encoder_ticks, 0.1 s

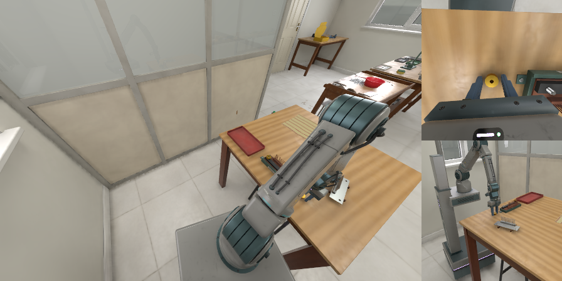R joints 68 41 -11 118 18 24 -22, 157 -427 786, 0 1 -100, 95 31 0, 42. Torso joints 503. Base. Camera 1 126 1516, 67 -21 -71, -30 -96 0
2822,2510,1922,3389,2256,2318,1802,42,503,0,0,2048

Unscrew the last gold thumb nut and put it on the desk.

2818,2498,1916,3391,2252,2329,1805,42,503,0,0,2048
